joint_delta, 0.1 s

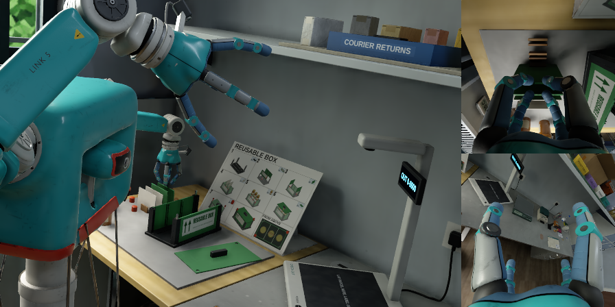R joints 45 87 12 121 102 -72 113, 409 -304 624, 75 51 -43, 54 -84 -4, 126, tips 0 -73 123, 72 0 123, 0 72 123, -72 0 123. L joints -40 61 38 74 -107 83 -38, 76 769 114, 0 -1 -100, 99 11 0, 23, tips 0 18 123, 19 0 123, 0 -19 123, -18 0 123. Torso joints 481. Base. Camera 486 -1010 730, -10 96 -26, 98 14 12

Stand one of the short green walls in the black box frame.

R500500499500500500500500 L512493483490493487496501i500500500m500500500r500500500
